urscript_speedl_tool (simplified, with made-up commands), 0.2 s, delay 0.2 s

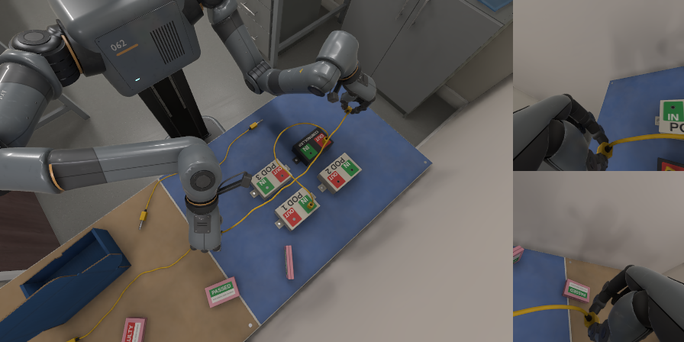R -108 598 45, -9 100 2, -2 2 -100, 1, tips 14 35 123, 25 59 124, 6 45 63, -14 42 57. L 280 603 415, -1 100 8, -100 -2 10, 0, tips 12 -34 123, 24 -56 124, 6 -45 63, -14 -43 57. Base. Camera 800, -1 94 33, 100 1 0

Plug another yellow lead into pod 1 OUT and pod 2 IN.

right: speedl(in_tool([0.204, 0.085, -0.019, 0.24, 0.49, 0.31]), a=5)
right: rq_move(255)
right: set_thumb([0.000, 0.000, 0.000])
right: set_index([0.000, 0.000, 0.000])
right: set_middle([0.000, 0.000, 0.000])
right: set_ring([0.000, 0.000, 0.000])
left: speedl(in_tool([0.119, -0.164, -0.027, -0.20, 0.50, -0.28]), a=5)
left: rq_move(254)
left: set_thumb([0.000, 0.000, 0.000])
left: set_index([0.000, 0.000, 0.000])
left: set_middle([0.000, 0.000, 0.000])
left: set_ring([0.000, 0.000, 0.000])
set_base([0.000, 0.000, 0.00])
